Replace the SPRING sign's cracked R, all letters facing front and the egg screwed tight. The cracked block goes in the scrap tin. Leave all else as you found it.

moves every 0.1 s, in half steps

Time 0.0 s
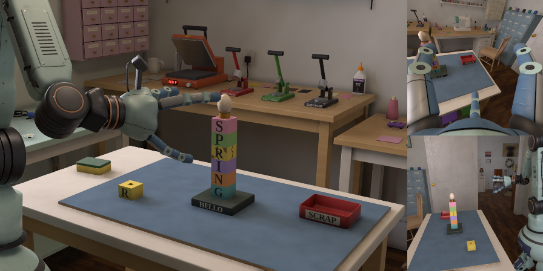C516 R496564505582516554545541421142t500418647i571541647m429541647e404494520

hold
B499498500
B496492500
B493484500
B490477500
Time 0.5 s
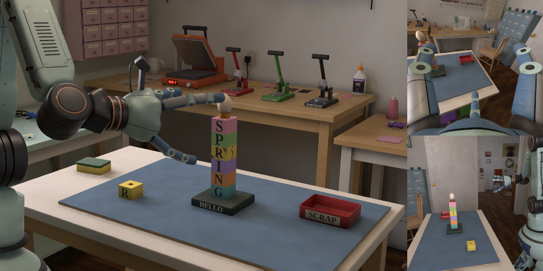C516 R498564501582516554545541420142t500418647i571541647m429541647e406494517

B488472500
B487469500
B486469500
B487471500
B489475500
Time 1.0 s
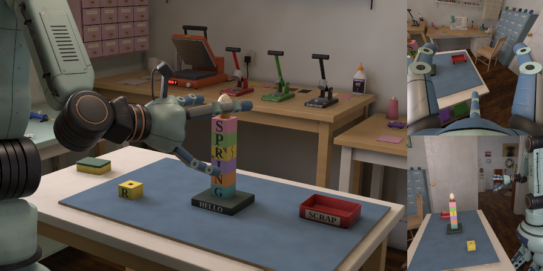C516 R509564486582516554545541421142t500418647i571541647m429541647e417494502

B492481500
B495488500
hold
hold
hold
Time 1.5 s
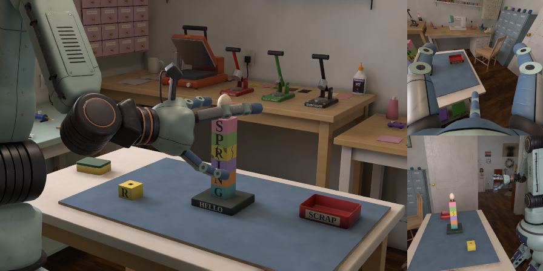C516 R512564483582516555545541421142t500418647i571541647m429541647e421494497

hold
hold
hold
hold
R522488526494498510500t500505500i495497500m505497500
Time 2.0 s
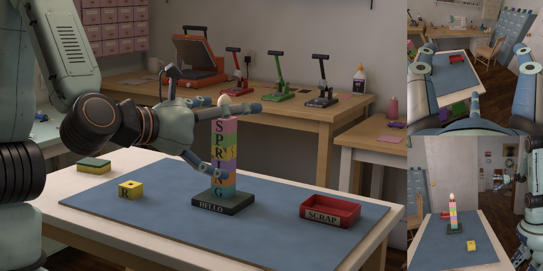C516 R512564483582516554545541421142t500418647i571541647m429541647e421494497

R544478554485498519500t500512500i490494500m510494500
R551470576481498523500t500511500i490494500m510494500
R553470584480498528500t500509499i491495499m509495499
R549472591479498529500t500506500i491495500m509495500
R541474595477498528500t500505500i490495500m510495500
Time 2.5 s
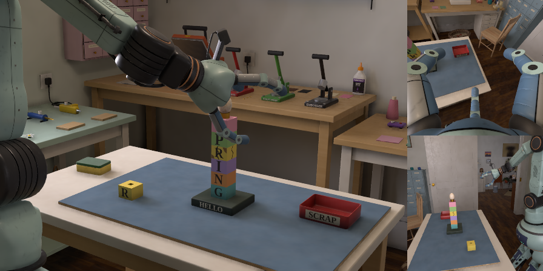C516 R526558505572546551537536414113t500434647i555532647m445532647e407495504

R532478599476498530500t500506500i490494500m510494500
R524484603476498530500t500507500i490494500m510494500
R516490605477498528500t500508500i490494500m510494500
R505494608480498528500t500508500i490494500m510494500
R495498608479498529500t500508500i496498500m504498500
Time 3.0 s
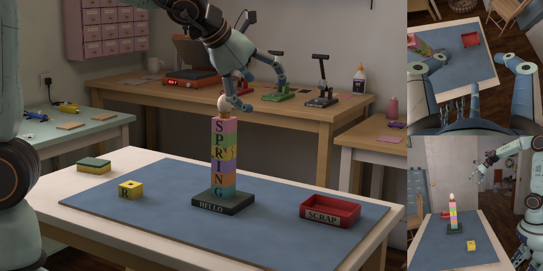C516 R530555534554574539530526408082t500445647i540523647m460523647e410494499

R489504607477498528500t500509500i496498500m504498500
R483510605480498528500t500509500
R478512605481498526500t500500499i496498500m504498500
R476512605480496528500t500507499i487492497m513492497
R474514607480496528500t500504500i496497499m504498499
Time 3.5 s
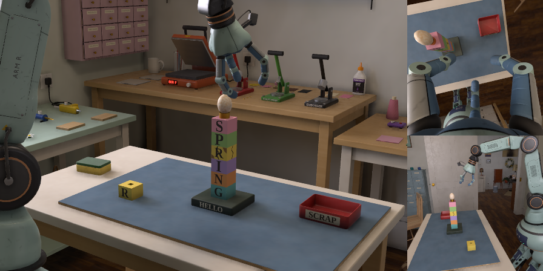C516 R525558560534591524527515405069t500453646i534520646m466520646e427496505

R476516605483498527500t500513498i489494497m511494497
R476514605483498527500t500501500i507504501m493504501
R477514606480498528500t500498501
R478514605480498528500
R481514592485498524500
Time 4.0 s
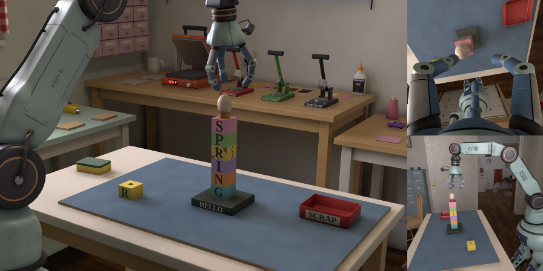C516 R517562591507600504526502403069t500457647i537521646m463521646e448510527

R484512573488498519500
R489506540492498512500
hold
R501498498
hold
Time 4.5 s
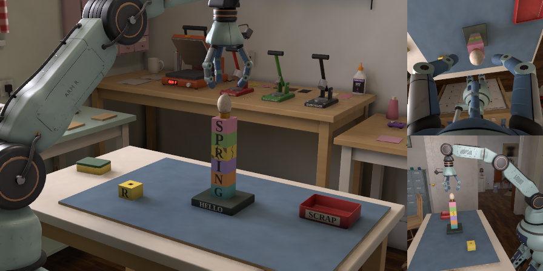C516 R515563598500600499527499404070t500457647i537521646m463522646e456522538

R503504499t500506499i495497500m505497500
R502528497t500503499i498499500m502499500
R503550492t500510498i489493498m511493498
R502558494t500504500i496498500m504498500
R500554496t500503501i497498501m503498501
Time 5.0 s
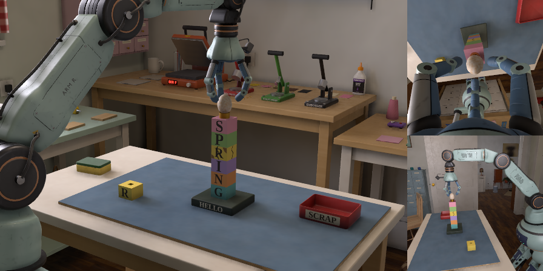C516 R515574597500600499527500404054t500465646i530517646m470517646e455520536

R500532500t500502501i498499501m502499501
R500510500t500504500i494497499m506497499
Rt500513496i483490494m517490494
Rt500504499i495497499m505497499
Rt500503501i499499502m501499502
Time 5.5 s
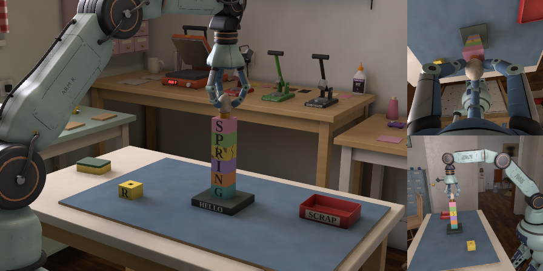C516 R515577597500600500527500404037t500472645i522513645m478513645e454519536

Rt500499501i499500501m500500501
R501502503t500510497i487493495m512493495
Rt500519492i477487487m523487487
R500500500500492500500t500519492i476486486m524486486
R500500500502454501500
R500500500502414501500i477486487
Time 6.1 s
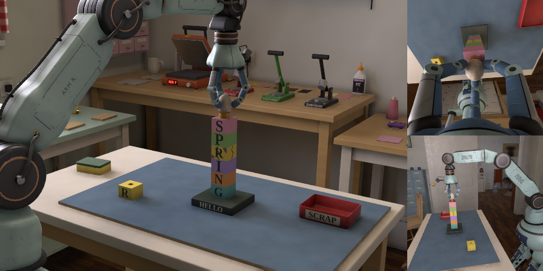C516 R515577597500600500541500409031t500475645i520512645m480511645e455519536

R500500500500394500500
R499500502500390500500
R499500502500390500500
R500500500500392500500
R498500499500392500500
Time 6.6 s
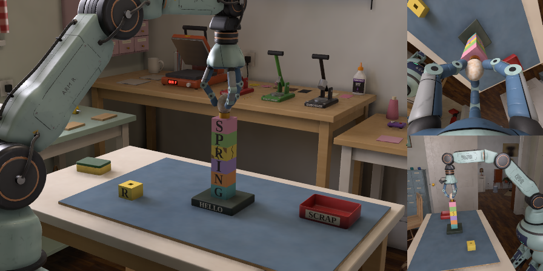C516 R516577597500600500597500477031t500475645i520512645m480511645e455519536

R498500499500390500500
R498500499502388501500
R498500499502390501500
R498500499500392500500
R498500499500390500500
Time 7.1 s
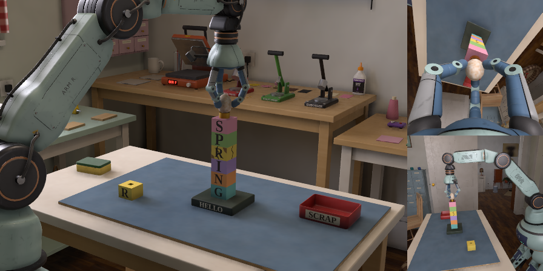C516 R515577597500600500560500580031t500476645i520512645m480512645e454519536

R501500498500392500500
R501500498500390500500
R501500498500392500500
R501500498500390500500
R501500498500390500500
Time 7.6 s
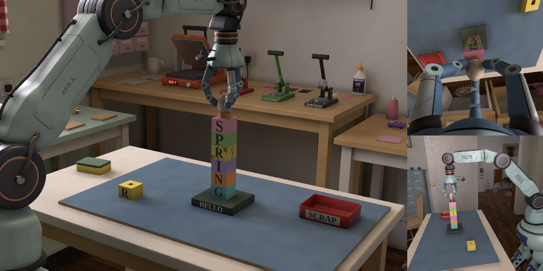C516 R515577597500600500472500596031t500476645i520512645m480512645e455519536

R501500498500392500500
R501500498500390500500
R501500498501390498500
R501500498501392498500
R503500499500390500500
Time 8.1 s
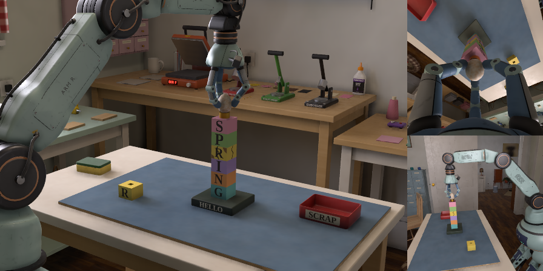C516 R515577597500600500401500514031t500476645i520512645m480512645e454519536

R503500499500390500500m524487487
R503500499500398500500
R502500501500438500500
R502500501500478500500
hold
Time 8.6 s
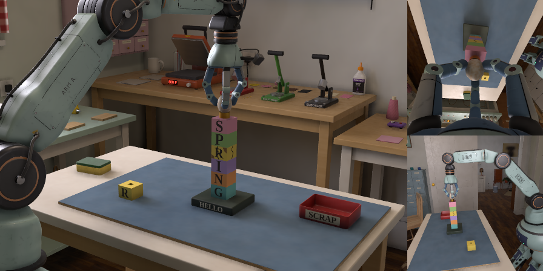C516 R515577597500600500416500447031t500476645i520512645m480512645e454519536

hold
Rt500513495i482489491m519490491
Rt500505499i494496498m507496498
Rt500499500i501500500m499500500
Rt500497500i502501500m497501500
Ri502501499
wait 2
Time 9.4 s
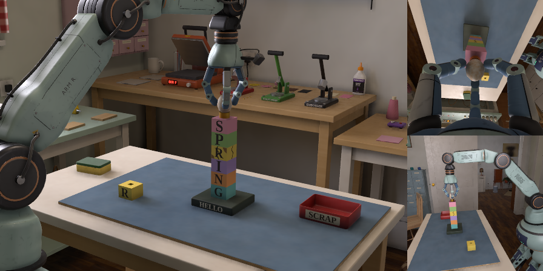C516 R515577597500600500415500447038t500472645i523514645m477513646e454519536

hold
R500500500500508500500
R500500500500546500500
R500500500500588500500
R500500500500604500500
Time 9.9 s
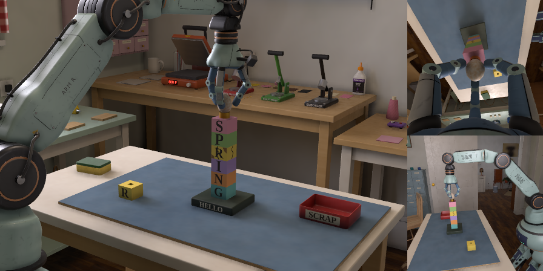C516 R515577597500600500401500489038t500472645i523514645m477513646e454519536

R500500500500608500500i501501501m499501500
R500500500500608500500i502501501
R500500500500610500500t500499500
R500500500500612500500t500498501i502501501m498501501
R500500500500608500500t500497501i502501501
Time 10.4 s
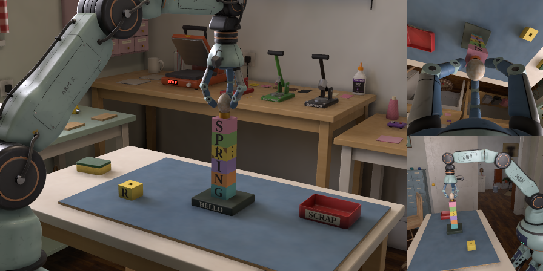C516 R516577597500600500440500580042t500471646i525515646m475514646e454519536

R500500500500608500500m498501501
R500500500499610502500i502500500
R500500500499610502500
R500502500500608500500
R500500500500608500500
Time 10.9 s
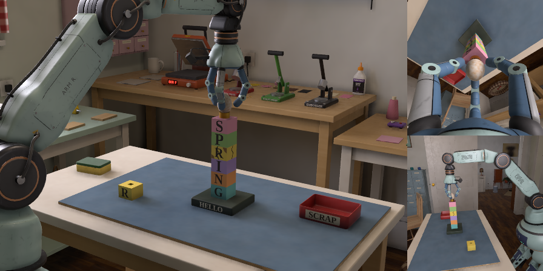C516 R516577597500600500529500596045t500470646i527515646m474515647e454519536

R500500500500610500500
R500500500500610500500
R500500500500608500500
R500500500500610500500
R500500500500610500500
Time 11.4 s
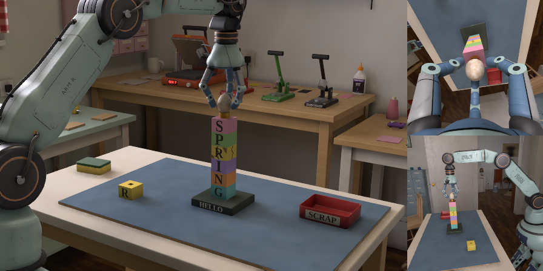C516 R515577597500600500599500513045t500470646i527515646m474515647e454519536

R500500500500608500500
R500500500500608500500
R500500500500608500500
R500500500500608500500
R500500500500608500500
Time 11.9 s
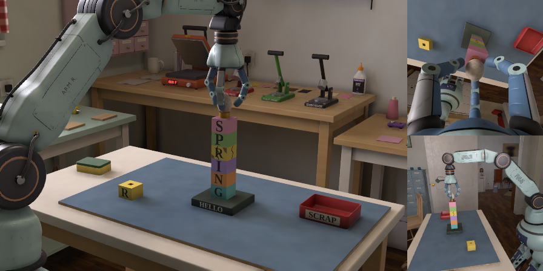C516 R515577597500600500561500421045t500470646i527515646m474515647e454519536

R500500500500610500500
R500500500500610500500
R500500500500608500500
R500500500500610500500
R500500500499600502500
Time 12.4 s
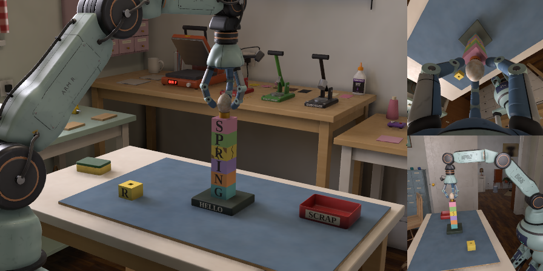C516 R516577597500600501472501404045t500470646i527515646m474515647e454519536

R500500500499562502500
R500500500498520499500
hold
R500500500500500500500
Rt500505500i495497500m505497500
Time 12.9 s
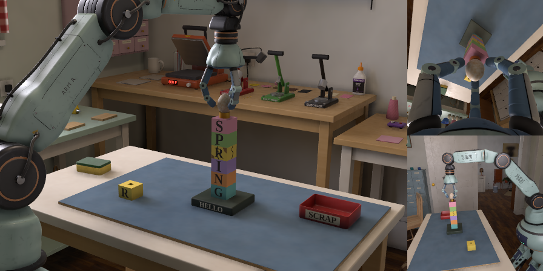C516 R515577597500600500447500415045t500470646i527515646m474515647e455519536

Rt500502500i498499499m503498499
Rt500508498i489494496m511493496
Rt500504500i496498500m504498500
Rm499501501
Rt500505498i494497498m508496497
Rt500512495i485492493m517490492
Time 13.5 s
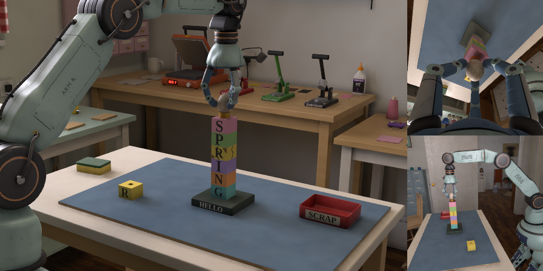C516 R516577597500600500447500415035t500475647i522513646m477513647e455519536

Rt500513494i484490491m519489490
R500500500500492500500
R500500500500454500500
R500500500500414500500i485491492
R500498500500394500500t500513494i483491491m519490490
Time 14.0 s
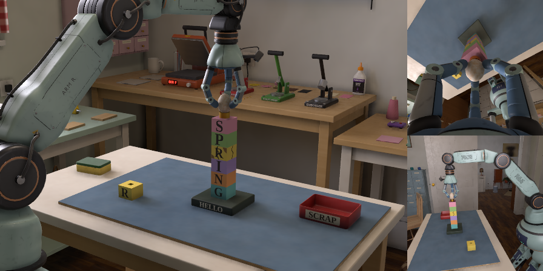C516 R515577597500600500489500401032t500476646i520512645m479512646e455519536

R500498500502390501500t500515493i481489489m521488488
R500500500502392501500t500517492i478488488m524487486
R500500500500392500500t500518492i477487487m525486486
R500498500500392500500i478487487
R500498500500392500500
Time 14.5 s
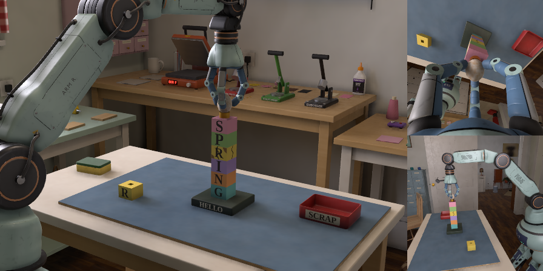C516 R515577597500600500573500432032t500476645i520512645m479512646e455519536

R501500498500392500500
R500500500500392500500
R500498500502392501500
R500498500502390501500
R501500498500390500500
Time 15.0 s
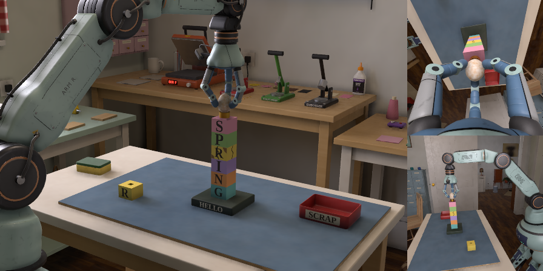C516 R515577597500600500592500538032t500476646i520511645m479511646e454519536

R500500500500390500500
R500498500500390500500
R501498498500392500500
R500500500500390500500
R500500500500392500500
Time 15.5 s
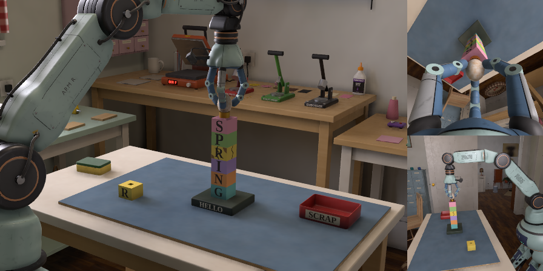C516 R515577597500600500513500599032t500476646i521511645m479512646e455519536

R501498498500392500500
R501498498500390500500
R500500500500390500500
R500500500500392500500
R501498498500392500500
